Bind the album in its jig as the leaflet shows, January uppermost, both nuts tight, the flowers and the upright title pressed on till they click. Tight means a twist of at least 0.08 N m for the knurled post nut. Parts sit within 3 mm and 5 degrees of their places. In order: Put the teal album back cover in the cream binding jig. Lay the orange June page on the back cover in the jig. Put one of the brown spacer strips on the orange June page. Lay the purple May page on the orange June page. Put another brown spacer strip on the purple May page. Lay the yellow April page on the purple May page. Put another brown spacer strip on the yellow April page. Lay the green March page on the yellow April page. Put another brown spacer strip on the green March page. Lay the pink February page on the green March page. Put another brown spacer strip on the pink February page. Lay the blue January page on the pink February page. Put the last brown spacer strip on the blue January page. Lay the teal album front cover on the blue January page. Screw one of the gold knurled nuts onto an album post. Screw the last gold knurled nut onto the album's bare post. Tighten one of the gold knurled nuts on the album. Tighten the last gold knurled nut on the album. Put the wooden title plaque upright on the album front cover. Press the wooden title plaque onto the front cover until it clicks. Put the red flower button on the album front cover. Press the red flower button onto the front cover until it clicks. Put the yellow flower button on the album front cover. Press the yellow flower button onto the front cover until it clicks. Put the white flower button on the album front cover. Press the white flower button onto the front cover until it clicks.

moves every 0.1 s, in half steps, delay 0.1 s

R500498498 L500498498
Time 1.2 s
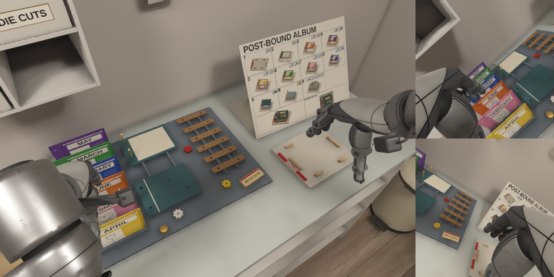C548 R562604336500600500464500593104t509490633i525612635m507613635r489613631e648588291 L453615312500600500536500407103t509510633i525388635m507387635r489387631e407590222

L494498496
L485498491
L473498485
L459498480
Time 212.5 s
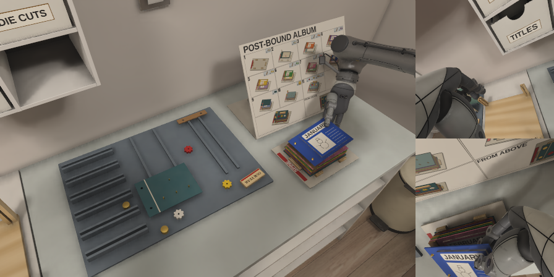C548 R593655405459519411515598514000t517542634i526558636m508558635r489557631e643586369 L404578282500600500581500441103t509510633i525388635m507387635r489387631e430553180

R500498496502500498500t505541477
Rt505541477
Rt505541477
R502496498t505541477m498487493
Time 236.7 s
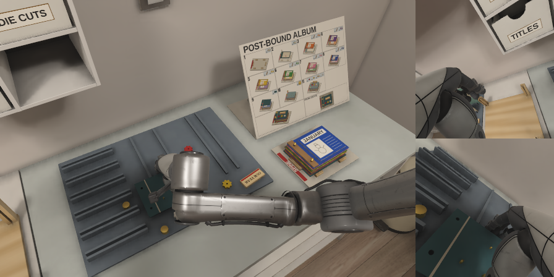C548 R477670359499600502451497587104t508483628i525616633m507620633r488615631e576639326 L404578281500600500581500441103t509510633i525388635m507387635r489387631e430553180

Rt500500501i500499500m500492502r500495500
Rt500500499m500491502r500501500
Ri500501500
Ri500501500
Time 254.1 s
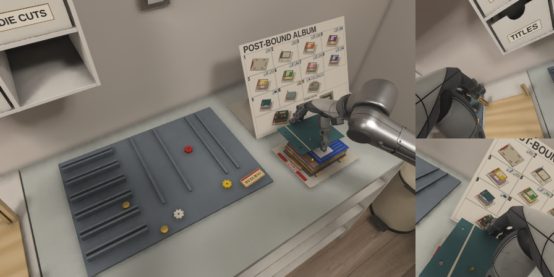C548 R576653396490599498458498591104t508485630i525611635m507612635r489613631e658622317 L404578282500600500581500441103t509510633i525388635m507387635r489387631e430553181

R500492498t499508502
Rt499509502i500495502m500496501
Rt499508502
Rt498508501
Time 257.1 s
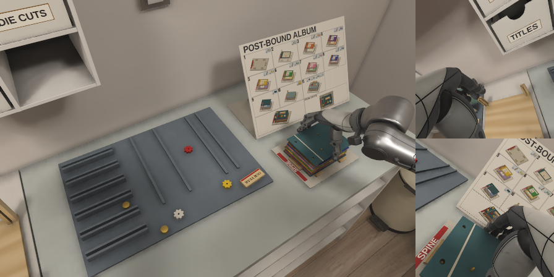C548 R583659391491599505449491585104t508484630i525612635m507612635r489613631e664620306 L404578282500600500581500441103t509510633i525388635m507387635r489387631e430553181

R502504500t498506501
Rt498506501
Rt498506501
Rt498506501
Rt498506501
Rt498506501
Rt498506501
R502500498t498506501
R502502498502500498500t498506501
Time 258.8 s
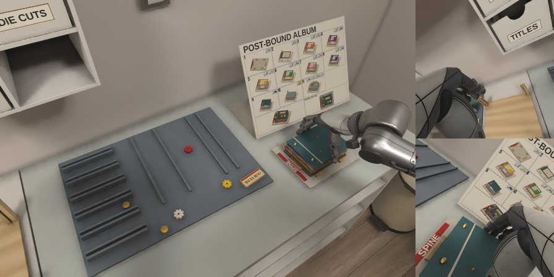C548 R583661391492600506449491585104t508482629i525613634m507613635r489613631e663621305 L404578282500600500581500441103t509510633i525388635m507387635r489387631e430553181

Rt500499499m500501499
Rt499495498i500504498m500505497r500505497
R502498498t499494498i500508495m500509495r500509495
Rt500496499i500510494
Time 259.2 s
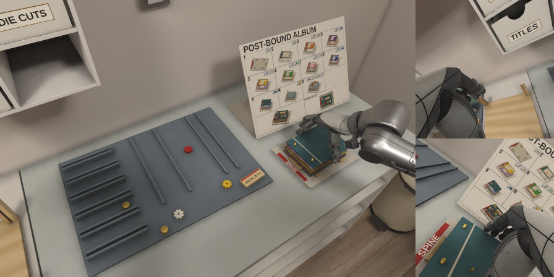C548 R583661391492600506448491585104t508480628i525614634m507615634r489616630e663621305 L404578282500600500581500441103t509510633i525388635m507387635r489387631e430553181

Rt500500499i500509495
Rt500502500i500506495
Rt500502501i500504497
Rt500501501i500501498
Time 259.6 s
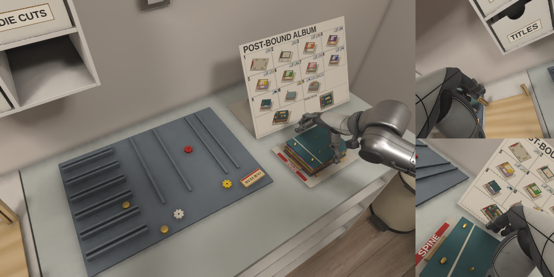C548 R583661391492600506448491585104t508479627i525622631m507623630r489623626e663621305 L404578282500600500581500441103t509510633i525388635m507387635r489387631e430553181

hold
Rt500501500
R500494498
R502486498
R502472498
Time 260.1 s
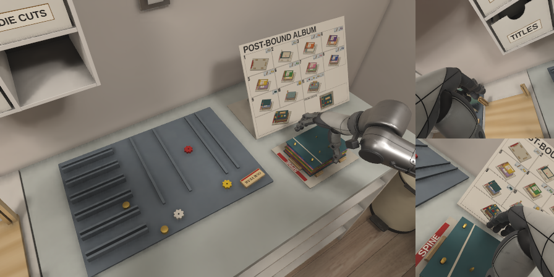C548 R583661391492600506448491585104t508480627i525623629m507623630r489624626e663621305 L404578282500600500581500441103t509510633i525388635m507387635r489387631e430553181

R502462498
R502452500
R502456500
R500466498
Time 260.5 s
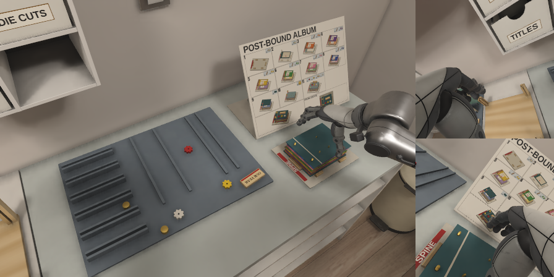C548 R583653391492599506449491585104t508480627i525623629m507623630r489624626e665619308 L404578282500600500581500441103t509510633i525388635m507387635r489387631e430553181

R500480498
hold
hold
R502498498
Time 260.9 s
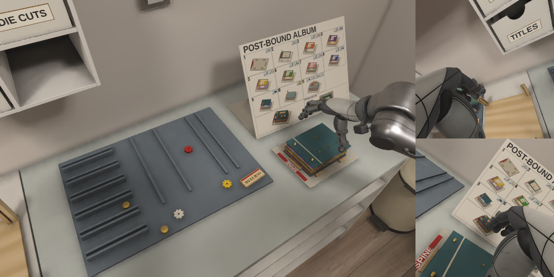C548 R583648391492600506448491585104t508480627i525623629m507623629r489624626e666617310 L404578282500600500581500441103t509510633i525388635m507387635r489387631e430553181

hold
Ri499499500m499499500
Rt500502502i497497502m498482502r499491502
Rt500505504i494494504m498446489r498462501
Rt501509505i493492504m500435467r499431477
Ri495492503m502452454r501435453
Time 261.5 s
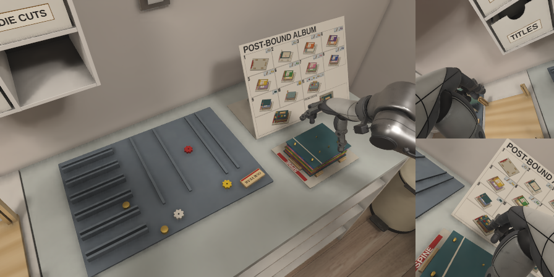C548 R583649391492600506448491585101t508483630i520619632m505581625r486594628e666617310 L404578282500600500581500441103t509510633i525388635m507387635r489387631e430553181

Rt501505502m502479465r504465454
Rm501494484
Rm500498494r501498491
Rr500500494
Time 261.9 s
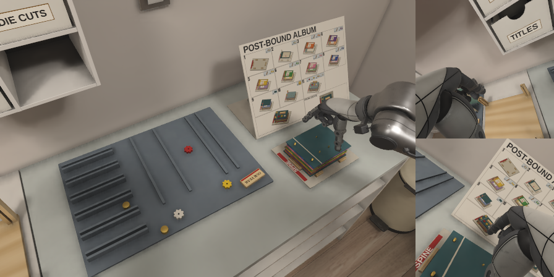C548 R583649391492600506448491585074t509489633i517612634m507547582r489543578e666617310 L404578282500600500581500441103t509510633i525388635m507387635r489387631e430553181

R502496500m500500499r500501495
R502490500
R500482498
R500474498r500500499
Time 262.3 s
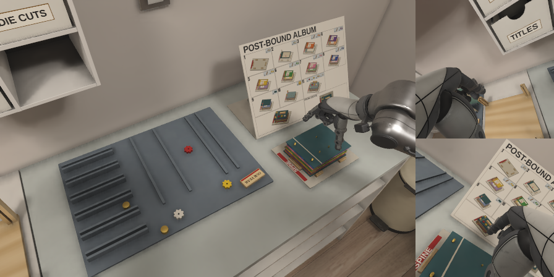C548 R583647391492600506449491585074t509490633i517612634m507547580r489544572e667617310 L404578282500600500581500441103t509510633i525388635m507387635r489387631e430553181

R502472498
R502478498
R500486500
R500494500
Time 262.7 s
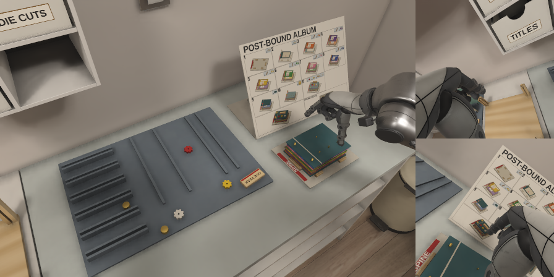C548 R583642391492599506449491585074t509490633i517612634m507547580r489544571e668615312 L404578282500600500581500441103t509510633i525388635m507387635r489387631e430553181

hold
hold
B500500499
B500501491
B499502475
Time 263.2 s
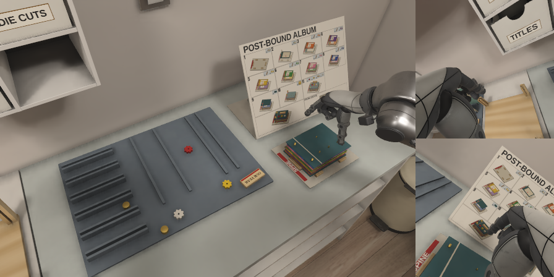C548 R584642391492600506449491585074t509490633i517612634m507547580r489544571e668615312 L404578282500600500581500441103t509510633i525388635m507387635r489387631e430553181

B498503458
B498504447
B498505445
B498505450
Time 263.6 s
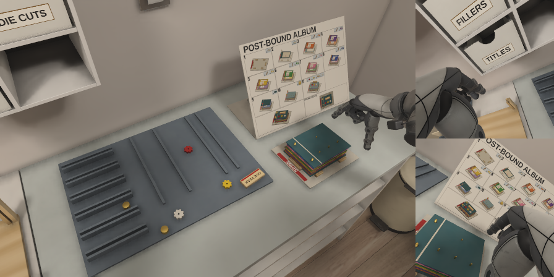C548 R604642387493600507461491591074t509490633i517612634m507547580r489544571e676615300 L412578303500600500572500431103t509510633i525388635m507387635r489387631e425553196

B499503463
B499501481
R500498498
hold
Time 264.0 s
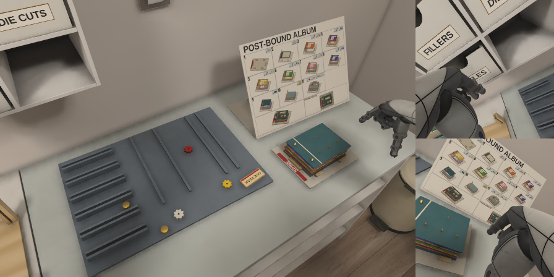C548 R618642383494599508469491595074t509490633i517612634m507547580r489544571e682615287 L419578317500600500566500424103t509510633i525388635m507387635r489387631e421553212

hold
hold
hold
hold
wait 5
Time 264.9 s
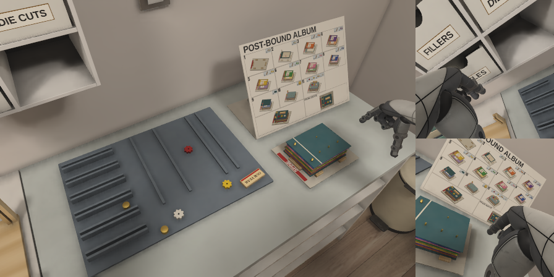C548 R618642383494600508469491595074t509490633i517612634m507547580r489544571e682615287 L419578317500600500566500425103t509510633i525388635m507387635r489387631e421553212

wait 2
R490500501498494500500t501503501i500494501
R478502505496486502500t501507501i500491501
R461504512492476502500t502510501i500489501
R445506519488468503500t502510500i500490500
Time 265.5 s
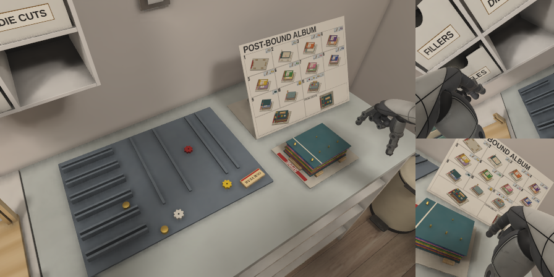C548 R614643383493600505462493592064t510495634i517604635m507547580r489544571e683614290 L419578316500600500566500425103t509510633i525388635m507387635r489387631e421553212

R431506524486460503500t502509500i500490500
R421508526482454505500t502509500i500490500
R415508527482452505500t502510500i500490500
R415508527482452505500t502510500i500489500e462470618
